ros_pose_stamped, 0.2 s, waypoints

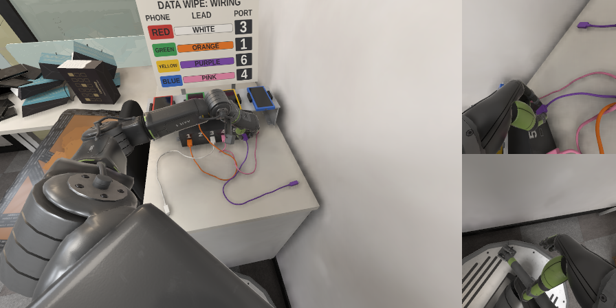R 43 -219 411, 13 57 -81, 9 -82 -57, 96, tips 15 -12 123, 21 106 124, 4 106 125, -13 107 122, -28 104 102. L 524 307 928, 20 23 -95, -74 67 1, 5, tips 16 -33 124, 15 -61 126, 7 -45 62, -11 -43 56, -22 -42 50. Base. Head 37 50. Camera 82 47 1434, 52 38 -77, 60 -80 0
right_pose: {position: {x: 0.0430, y: -0.2187, z: 0.4112}, orientation: {x: -0.951, y: -0.024, z: -0.074, w: 0.300}}
right_gripper: {position: 0.0960}
right_thumb: {thumb_x: 0.0150, thumb_y: -0.0121, thumb_z: 0.1231}
right_index: {index_x: 0.0211, index_y: 0.1057, index_z: 0.1242}
right_middle: {middle_x: 0.0040, middle_y: 0.1064, middle_z: 0.1253}
right_ring: {ring_x: -0.0125, ring_y: 0.1067, ring_z: 0.1216}
right_little: {little_x: -0.0281, little_y: 0.1044, little_z: 0.1022}
left_pose: {position: {x: 0.5241, y: 0.3067, z: 0.9284}, orientation: {x: -0.398, y: 0.904, z: 0.066, w: 0.141}}
left_gripper: {position: 0.0051}
left_thumb: {thumb_x: 0.0159, thumb_y: -0.0328, thumb_z: 0.1240}
left_index: {index_x: 0.0154, index_y: -0.0606, index_z: 0.1258}
left_middle: {middle_x: 0.0069, middle_y: -0.0451, middle_z: 0.0625}
left_ring: {ring_x: -0.0105, ring_y: -0.0427, ring_z: 0.0555}
left_little: {little_x: -0.0221, little_y: -0.0422, little_z: 0.0505}
base: {forward: 0.0000, left: 0.0000, turn_left: 0.000}
head: {pan: 0.639, tilt: 0.873}

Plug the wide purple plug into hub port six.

right_pose: {position: {x: 0.0426, y: -0.2190, z: 0.4112}, orientation: {x: -0.950, y: -0.023, z: -0.077, w: 0.301}}
right_thumb: {thumb_x: 0.0149, thumb_y: -0.0120, thumb_z: 0.1231}
right_index: {index_x: 0.0211, index_y: 0.1056, index_z: 0.1242}
right_ring: {ring_x: -0.0126, ring_y: 0.1067, ring_z: 0.1216}
left_pose: {position: {x: 0.5281, y: 0.2995, z: 0.9292}, orientation: {x: -0.385, y: 0.909, z: 0.069, w: 0.145}}
left_gripper: {position: 0.0000}
left_thumb: {thumb_x: 0.0174, thumb_y: -0.0448, thumb_z: 0.1201}
left_index: {index_x: 0.0174, index_y: -0.0472, index_z: 0.1210}
left_middle: {middle_x: 0.0068, middle_y: -0.0452, middle_z: 0.0625}
left_ring: {ring_x: -0.0098, ring_y: -0.0422, ring_z: 0.0559}
left_little: {little_x: -0.0214, little_y: -0.0416, little_z: 0.0506}
base: {forward: 0.0005, left: -0.0001, turn_left: 0.000}
head: {pan: 0.630, tilt: 0.871}
